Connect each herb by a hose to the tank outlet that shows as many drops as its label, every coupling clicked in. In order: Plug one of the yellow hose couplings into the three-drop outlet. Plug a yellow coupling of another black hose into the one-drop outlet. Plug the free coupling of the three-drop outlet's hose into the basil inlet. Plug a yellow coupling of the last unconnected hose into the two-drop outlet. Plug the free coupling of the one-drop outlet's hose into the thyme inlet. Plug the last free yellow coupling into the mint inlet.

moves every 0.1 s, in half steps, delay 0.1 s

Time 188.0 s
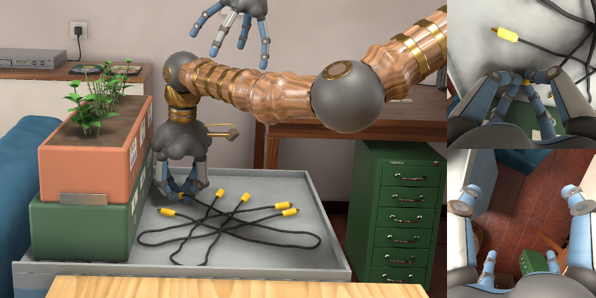C517 R505553667469595509535502594195t500390679i609500679m500609679r391500679e611497721 L480619562498599516576512436020t500522678i510500672m503482675r483498676e548543471

L500486497r522502486
L502478496
L503478498e491486502
L502484499
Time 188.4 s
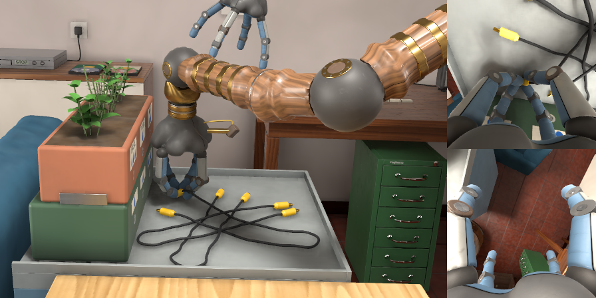C517 R504553667469595509535502594195t500390679i609500679m500609679r391500679e611497721 L480616561498599515576511436018t500521677i508499671m504483676r483497676e548541470

L502492499
hold
L502498499
hold
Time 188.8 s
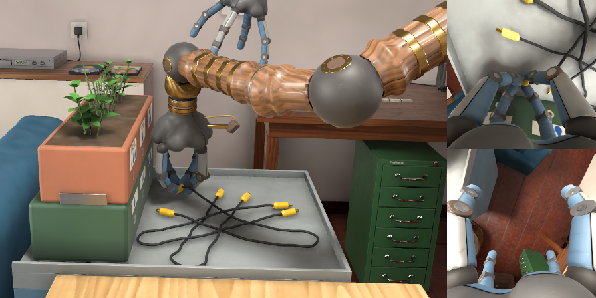C517 R505553667469595509535502594195t500390679i609500679m500609679r391500679e611497721 L480615561498599515576511436018t500520677i508500671m504483676r483497676e547541470

hold
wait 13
L506500501
L511502505
L515504511
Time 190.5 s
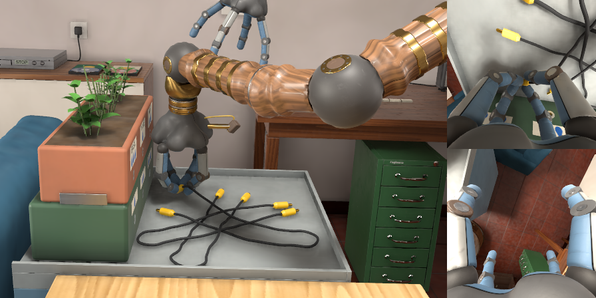C517 R505553667469595509535502594195t500390679i609500679m500609679r391500679e611497721 L480615562498599516576511436018t500520677i508500671m504483676r483497676e548541470

L518506511
L518510511
L514512509m496521486
L511510505t500489493i496500497m496513491r515504491
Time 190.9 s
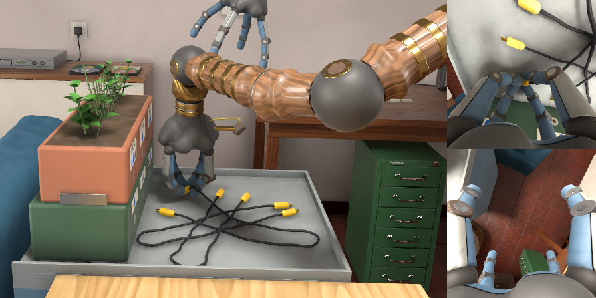C517 R505553667469595509535502594195t500390679i609500679m500609679r391500679e611497721 L484618565499599515576511436018t500520677i508500671m504483676r483496676e548543471

L507508502t500501499i510500504m496499499r500504499
Lt500508502i521500508m496489503r489503503
L504500499t500509502i523500509m496487504r487503504
L503498498t500509501m497485504r488503503
